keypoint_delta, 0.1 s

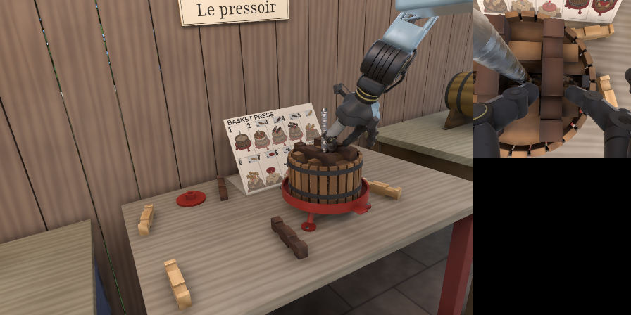R 287 302 874, -19 85 50, 91 -4 42, 32, tips 0 -29 175, 30 97 175, 0 27 177, -30 99 175. Camera 525, -3 34 94, 100 9 0

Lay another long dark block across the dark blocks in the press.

R502485498494501496503500501t500497501i500520488m500503501r500520487
